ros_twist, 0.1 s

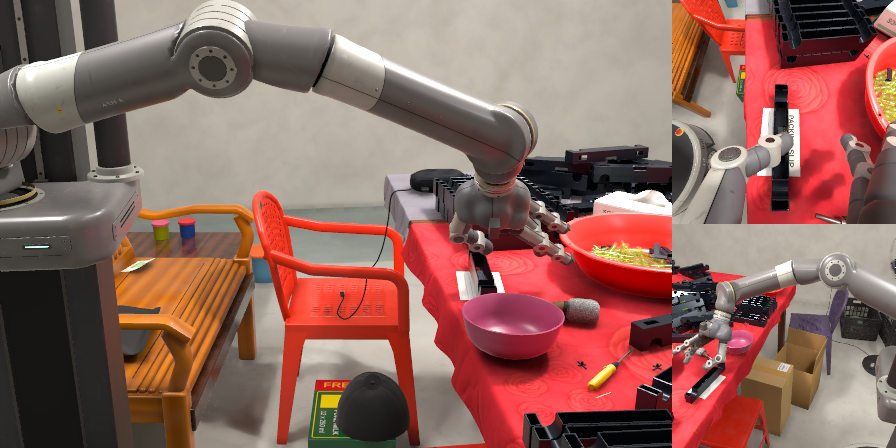R -4 763 78, -60 11 -79, 17 99 1, 66, tips 0 0 169, 30 126 156, 0 89 178, -30 126 156. Camera 1187 446 514, -95 5 -31, 6 100 -2

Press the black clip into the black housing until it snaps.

twist: {linear: {x: -0.002, y: 0.001, z: 0.016}, angular: {x: -0.07, y: -0.29, z: -0.02}}
gripper: {position: 0.067}
thumb: {thumb_x: 0.000, thumb_y: 0.000, thumb_z: 0.000}
index: {index_x: 0.000, index_y: 0.000, index_z: 0.000}
middle: {middle_x: 0.000, middle_y: 0.000, middle_z: 0.000}
ring: {ring_x: 0.000, ring_y: 0.000, ring_z: 0.000}
